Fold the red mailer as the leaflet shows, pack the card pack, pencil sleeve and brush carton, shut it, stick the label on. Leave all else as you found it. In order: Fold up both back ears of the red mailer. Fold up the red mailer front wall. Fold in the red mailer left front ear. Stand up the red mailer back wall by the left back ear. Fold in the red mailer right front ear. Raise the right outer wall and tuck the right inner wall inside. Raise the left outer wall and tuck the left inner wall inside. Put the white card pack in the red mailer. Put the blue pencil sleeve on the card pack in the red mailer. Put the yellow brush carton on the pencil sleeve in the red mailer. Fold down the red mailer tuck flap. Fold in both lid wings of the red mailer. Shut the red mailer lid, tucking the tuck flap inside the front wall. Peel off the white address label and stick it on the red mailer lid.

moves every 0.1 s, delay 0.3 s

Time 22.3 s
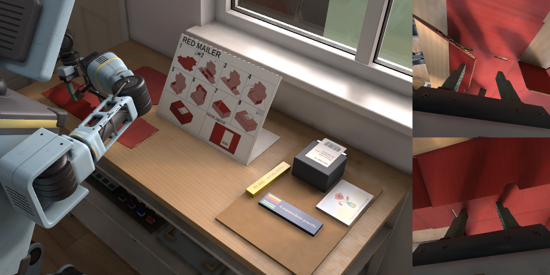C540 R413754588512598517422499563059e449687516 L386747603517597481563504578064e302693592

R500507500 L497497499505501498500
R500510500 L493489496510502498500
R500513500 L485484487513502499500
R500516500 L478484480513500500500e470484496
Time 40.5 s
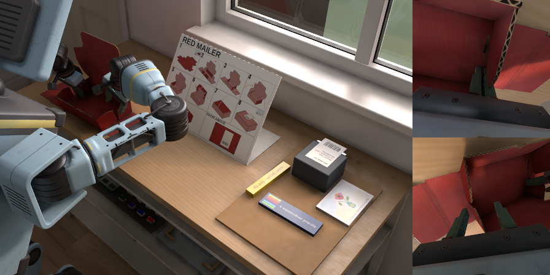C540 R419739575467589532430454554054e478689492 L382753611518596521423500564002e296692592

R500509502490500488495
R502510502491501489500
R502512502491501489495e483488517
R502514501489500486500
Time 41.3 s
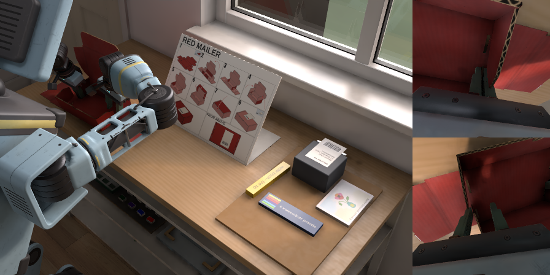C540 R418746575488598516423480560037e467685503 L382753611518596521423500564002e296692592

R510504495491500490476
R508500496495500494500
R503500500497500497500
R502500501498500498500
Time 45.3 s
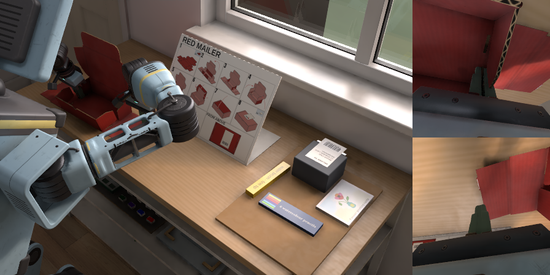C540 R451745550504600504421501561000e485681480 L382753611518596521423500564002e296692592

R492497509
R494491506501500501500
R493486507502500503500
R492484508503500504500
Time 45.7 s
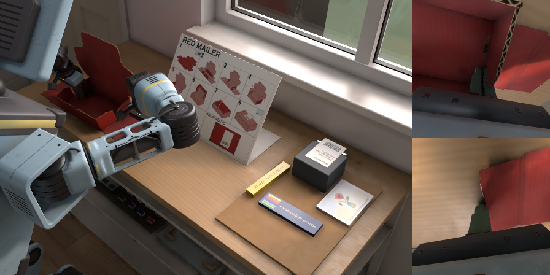C540 R450754550504600503421501561000e484685482 L382753611518596521423500564002e296692592

R491482509503499505500
R489480510503499504500
R487478512
R485480513500500501500e492487511
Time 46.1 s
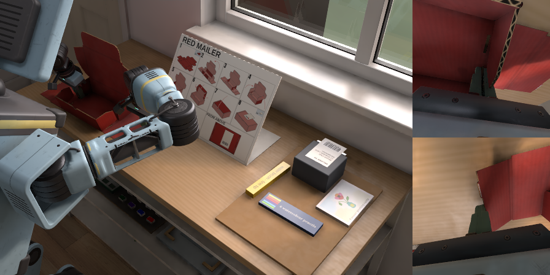C540 R448747552501600506421497562000e484682482 L382753611518596521423500564002e296692592

R485488513499500500500
R488497511497500498510
R494504506495500495500
R500509502495500494529
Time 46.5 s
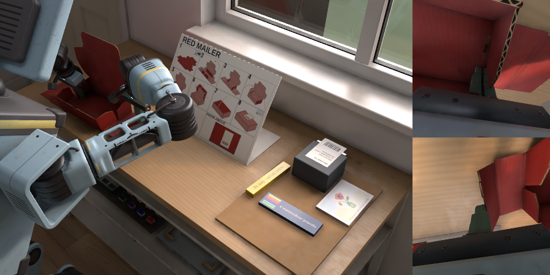C540 R443740556498600508421493561000e482679485 L382753611518596521423500564002e296692592

R504512499496500494500
R506512498496500496526
R504503500
R500493503499500500516
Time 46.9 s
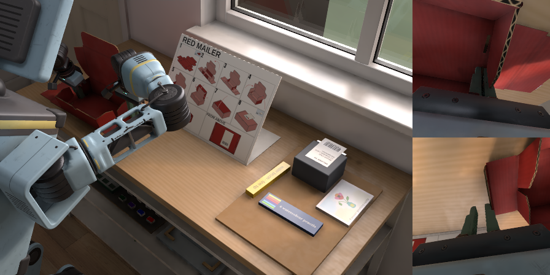C540 R441740558505600503421503562030e477678491 L382753611518596521423500564002e296692592

R493486508502500502500
R487485513503500504500
R490490510
hold
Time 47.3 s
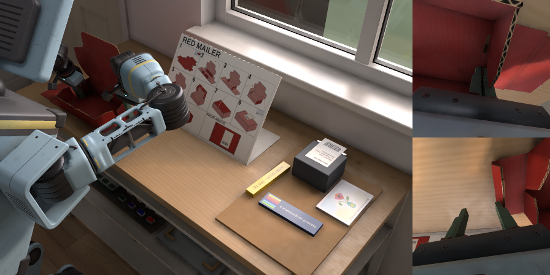C540 R442741557508600500421506562060e477677492 L382753611518596521423500564002e296692592

R500501503
hold
R498501504501499502500
R489500512505499506500e500500500
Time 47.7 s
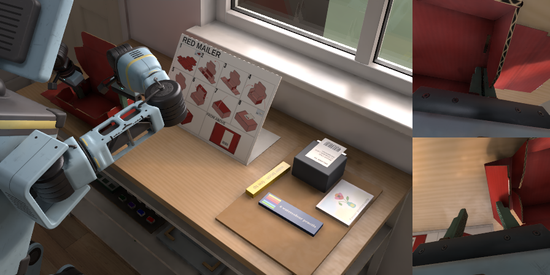C540 R438736560505600502421502562060e475676493 L382753611518596521423500564002e296692592

R478500520508500510500
R473504525511500514500
R474509524512499516500
R479510519510499514500
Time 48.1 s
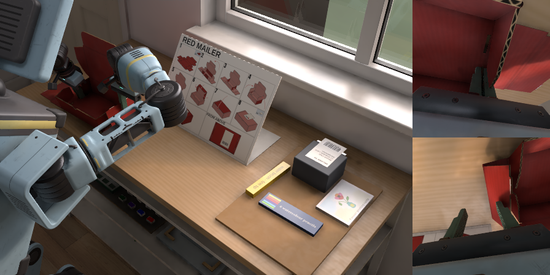C540 R436736561501600506421497561060e475676493 L382753611518596521423500564002e296692592

R484508515508499511500
R486507513507499509500
R488507512507500509494
R490506511508500511500e507514491
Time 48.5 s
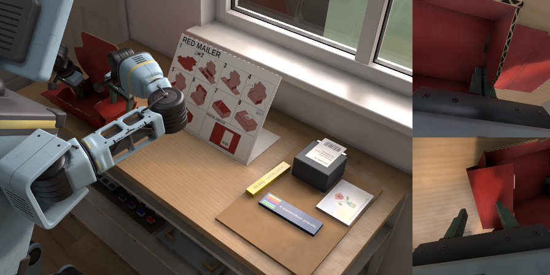C540 R425737570481596521424472558060e476683493 L382753611518596521423500564002e296692592

R493507509508499512496
R496508506502499504500
R498510504495500494496
R498512503491501488500
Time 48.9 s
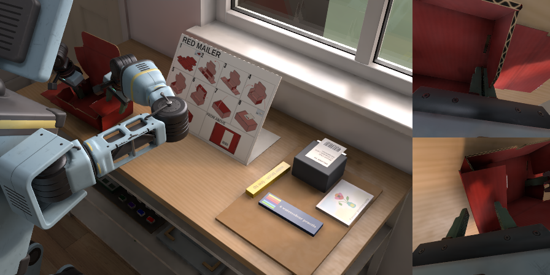C540 R419738574467589532429454554054e478689492 L382753611518596521423500564002e296692592

R500514502490501487493
R501519501489500487500
R503523500488500487491
R504528499486500484500
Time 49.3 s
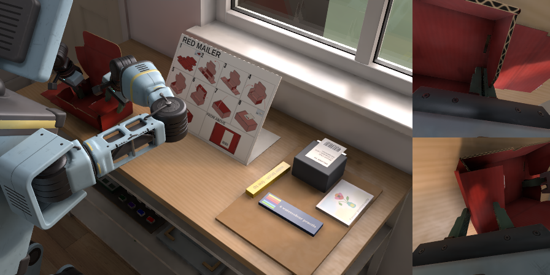C540 R418739576469590531428457555048e476688494 L382753611518596521423500564002e296692592

R505535498484500480492e469493527
R506543497483501479500
R502503504499500500500 L501504504499500500500
R502504504502499505510
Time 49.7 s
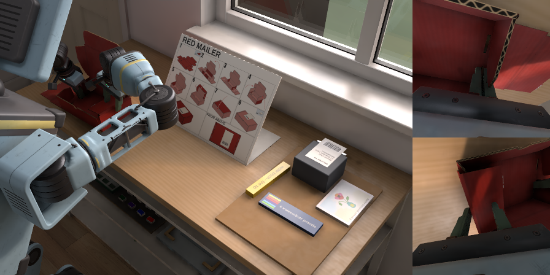C540 R417739576483597520423475559043e469684502 L382753611518596521423500564002e296692592

R502505504501499501500 L502504503
L500504499
R499503500499500498491
hold
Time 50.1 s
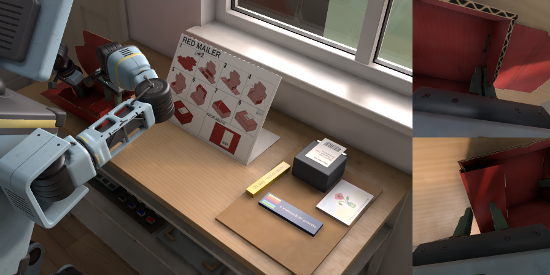C540 R418739577487598516423480560043e466682503 L383753612518596521423500564002e296692592

hold
hold
L500500501500500500500
L500500501500500500505
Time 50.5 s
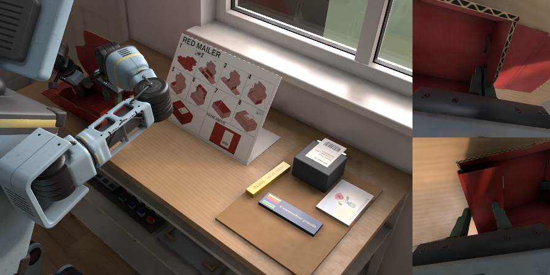C540 R417739577489598516422481560044e465681504 L382753612518596521423500564002e296692592

hold
hold
L501501500
L501501500500500500514
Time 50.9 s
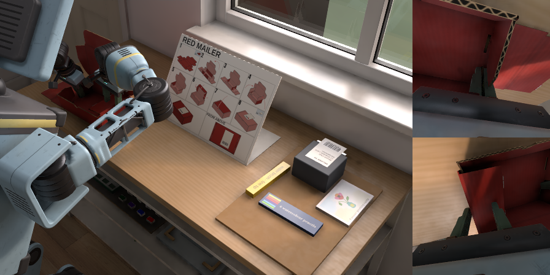C540 R417739577489598515422482560043e465681504 L382753612518596521423500564002e296692592

hold
hold
hold
L499499500501500499512
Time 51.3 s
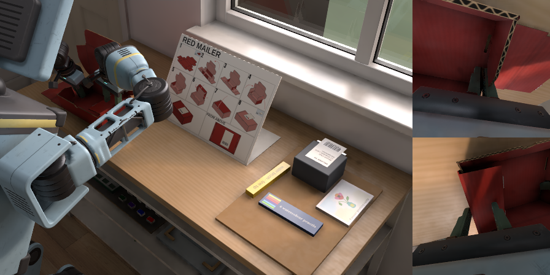C540 R417739577489598515422482560043e465681504 L382753612518596521423500564014e296692592

L499495498503500498500
L498491497505500496500
L495491494507500495500
L493493493507500494495
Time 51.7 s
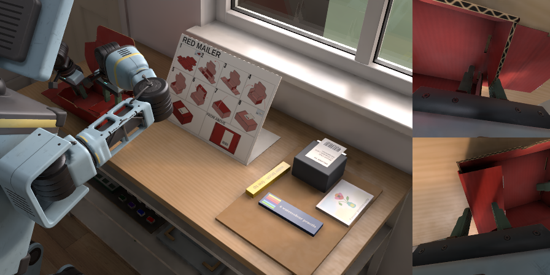C540 R417739577489598515422482560043e465681504 L382753612519596522423500564028e296692592

L494497494505500496500
L498500497502500498495
L501501498501500500495
L501501499500500500495
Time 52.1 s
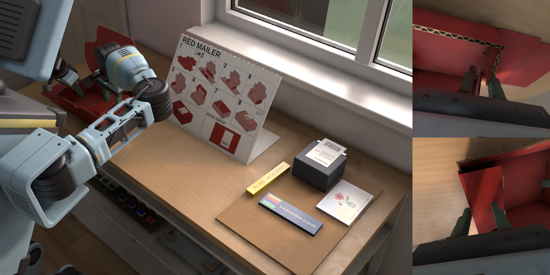C540 R417739577489598515422482560043e465681504 L380749609526592531423500564023e290692591

L501500499500500500495
L500503500500500500495
L500508500500501500496
L500514500500500500497
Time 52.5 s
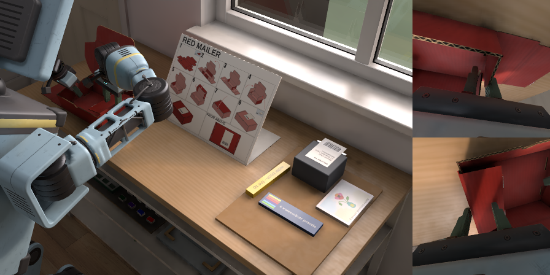C540 R417739577489598515422482560043e465681504 L380749608526591532423500564013e288692591

L500517501500500500497
L500516500
L499518500499500501497
L499520500
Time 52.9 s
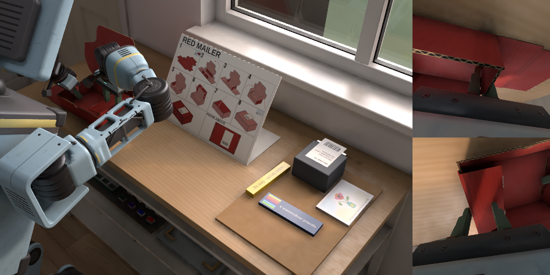C540 R417739577489598515422482560043e465681504 L380753608527591532423500564004e289693591

hold
L499520500499499502505
hold
hold
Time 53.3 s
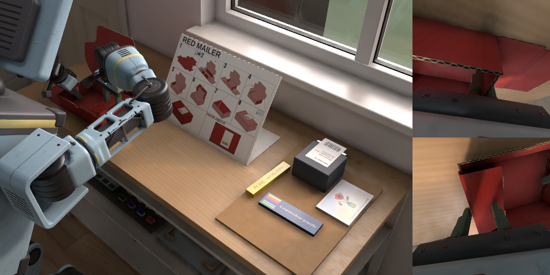C540 R417739577489598516422482560043e465681504 L380753608528591532424500565002e288694591

hold
hold
L501502502500500500500
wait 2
L500502500
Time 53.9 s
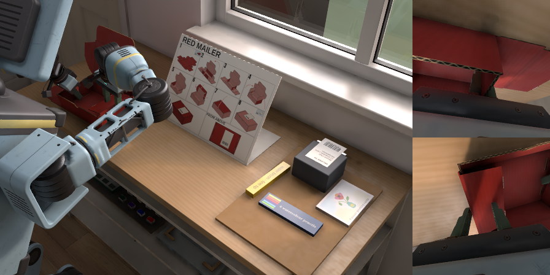C540 R417739577489598516422482560043e465682504 L380753608528591532424500565002e288694591

L500500500500500500500
hold
hold
hold
hold
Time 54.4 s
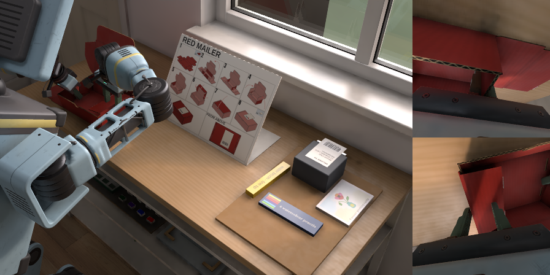C540 R417739577489598515422482560043e465682504 L381753609528590532424500565003e288694590

L500500500500500500513
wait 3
L500500501499499501506
L498500501499498501500
L499496501499498501500
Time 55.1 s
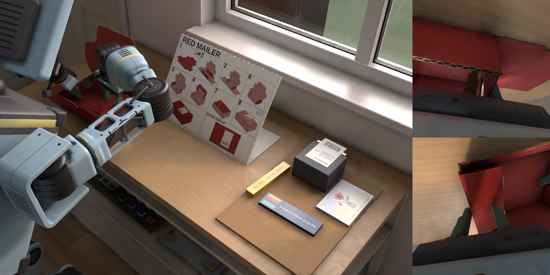C540 R417739577489598515422482560043e465681504 L381753609528590532424500566016e288694590

L500490502
L501488503
L501494502
hold
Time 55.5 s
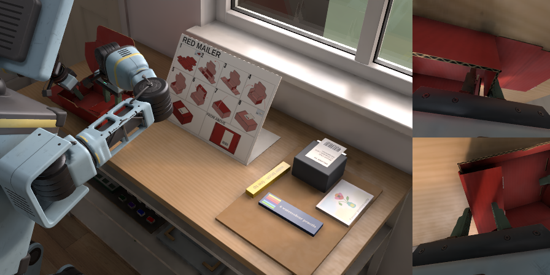C540 R417739577489598515422482560043e465681504 L380752609526591532423500564022e288694591

hold
L500500500500500500494
hold
L501500500
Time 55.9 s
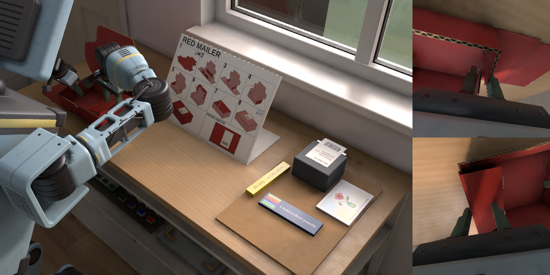C540 R417739577489598515422482560043e465682504 L380749610526591532423500564022e289693591

hold
L500501500500500500495
hold
L500500500500500500497
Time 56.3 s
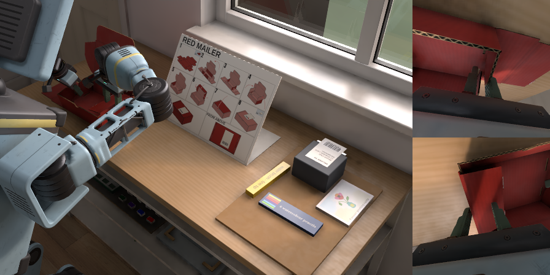C540 R417739577489598515422482560043e465682504 L380749610526591532423500564016e289693591

hold
L500500500500500500497
hold
hold
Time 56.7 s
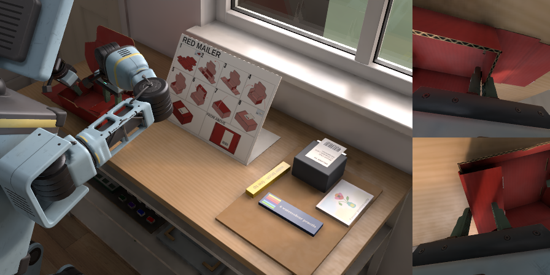C540 R417739577489598515422482560043e465682504 L380749610526591532423500564005e289693591

hold
L500502500
L500506500501500500505
L500510500
L500516500
L499521499
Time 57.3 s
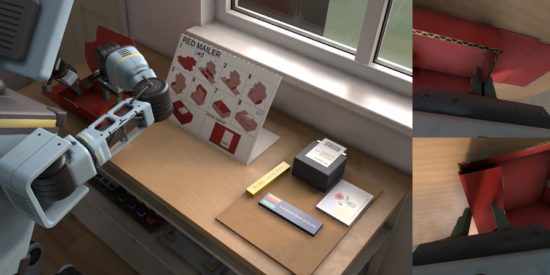C540 R417739577489598515422482560043e465682504 L381749610526591532423500564002e289693591

L499523499
L499519499
L498518499
L498520499
